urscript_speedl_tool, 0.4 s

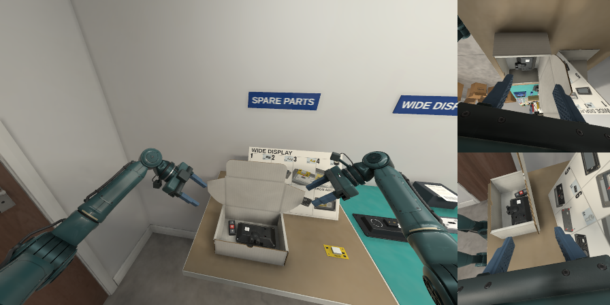R 303 402 426, -70 71 13, 19 0 98, 70. L -108 409 438, 70 71 1, 25 -25 94, 70. Base. Camera 606, 0 47 88, 100 0 0

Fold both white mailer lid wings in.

speedl(in_tool([0.000, 0.000, 0.000, 0.00, 0.00, 0.00]), a=5) # right
rq_move(93) # right
speedl(in_tool([0.049, 0.138, -0.016, 0.27, -0.08, -0.52]), a=5) # left
rq_move(94) # left
set_base([0.000, 0.000, 0.000])
